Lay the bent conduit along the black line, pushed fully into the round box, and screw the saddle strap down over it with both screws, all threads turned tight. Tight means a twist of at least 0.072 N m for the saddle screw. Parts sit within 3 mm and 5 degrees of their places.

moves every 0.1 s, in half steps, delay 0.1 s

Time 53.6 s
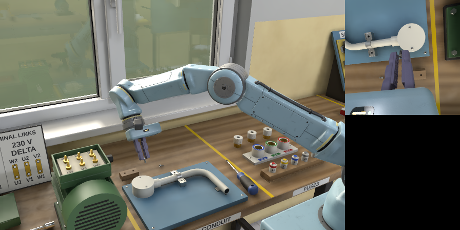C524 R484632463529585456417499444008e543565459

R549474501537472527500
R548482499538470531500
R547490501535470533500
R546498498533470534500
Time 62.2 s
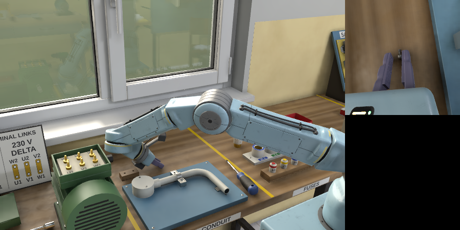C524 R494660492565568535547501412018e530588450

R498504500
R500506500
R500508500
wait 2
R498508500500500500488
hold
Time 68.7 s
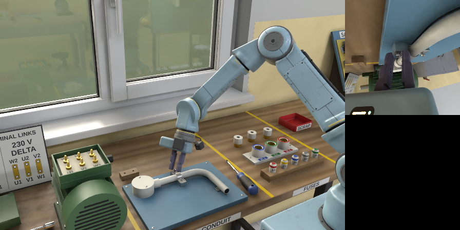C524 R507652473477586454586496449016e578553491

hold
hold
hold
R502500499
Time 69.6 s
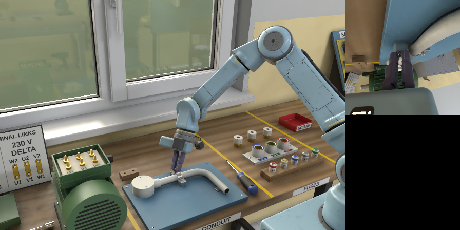C524 R507652473477586455586496449008e579553491

R502492500505494497500
R500492500514482493500
R498494501523468491500
R496494499538450488500
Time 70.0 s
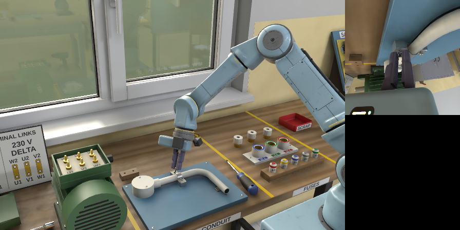C524 R507651474489592463593497464008e575551486

R496492499552436489500
R495492497559430495500
R497494497562430500500
R499496498558432507500
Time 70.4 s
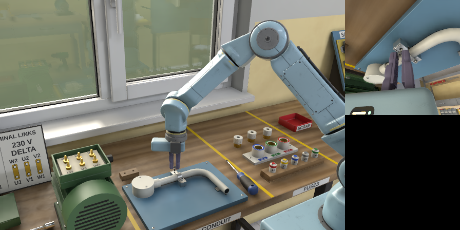C524 R506650473501600499600499508008e566544467

R499496496550440514500
R500498498536454512500
R499498496522470509500
R500500500511486505500
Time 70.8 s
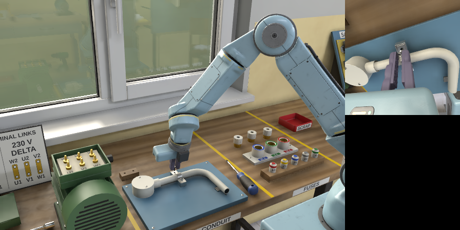C524 R506649473488596525591500542008e564538454

hold
hold
R500502500500500500500
hold
hold
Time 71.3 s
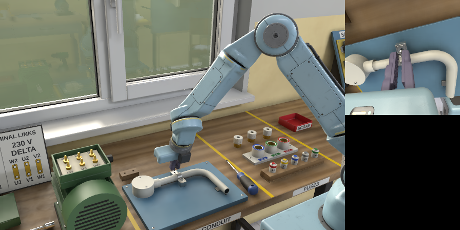C524 R506649473487596526590500544008e564538453

R500504500497498503500
R502508500492498506500
R502510500495498505500
R502510500497498503500
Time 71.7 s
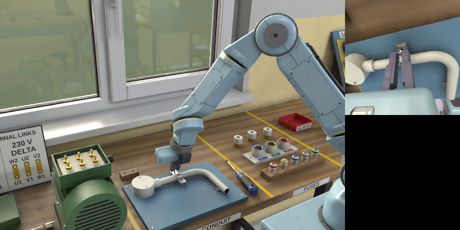C524 R506651473484596523589504545008e565538454

R500508498
R500508502
R498508500
R500506500
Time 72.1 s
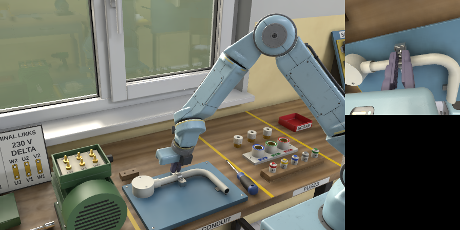C524 R506652473483596522589505545008e564539455

hold
R500502500
hold
hold
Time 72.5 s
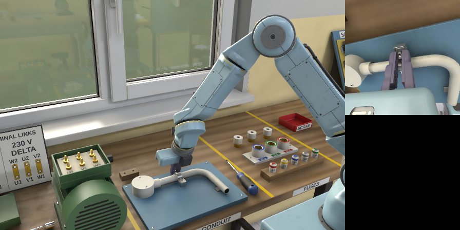C524 R506653473483596522589505545008e564539455

R500500498500500500504
hold
hold
R498500500
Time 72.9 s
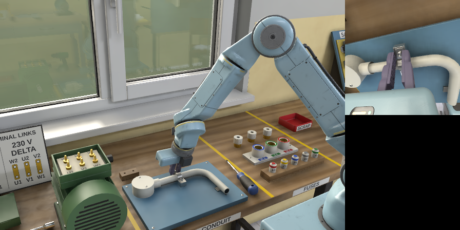C524 R506653473484596523589505545012e564539455

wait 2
R500498500500500500540
R500494500500500500540
R500478500500500500538
R502460499
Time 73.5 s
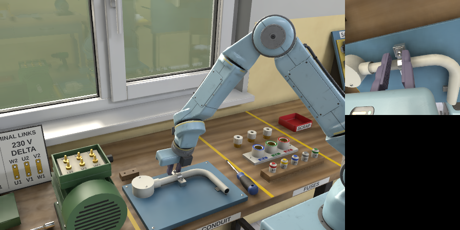C524 R506652473484596523589504545033e565538455

R502436499
R502422500
R500430502
R500450500
